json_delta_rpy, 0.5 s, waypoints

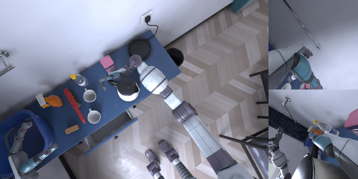R 785 12 953, -71 71 1, 70 71 -9, 0, tips 83 118 98, 33 100 130, 7 105 137. L 724 320 1279, 38 -92 -6, -92 -39 3, 119, tips 21 13 152, 30 -130 154, 6 -130 154. Camera 601 -46 1855, 12 -8 -99, -56 -83 0

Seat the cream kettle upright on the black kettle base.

{"right": {"position": {"x": -5.0, "y": -7.3, "z": -13.2}, "rotation": {"roll": 2.9, "pitch": -4.4, "yaw": 3.7}, "thumb": {"thumb_x": 0.0, "thumb_y": -0.1, "thumb_z": 0.1}, "index": {"index_x": 0.0, "index_y": -0.2, "index_z": 0.1}, "middle": {"middle_x": 0.0, "middle_y": 0.2, "middle_z": 0.1}}, "left": {"position": {"x": 0.0, "y": -0.1, "z": 0.1}}}
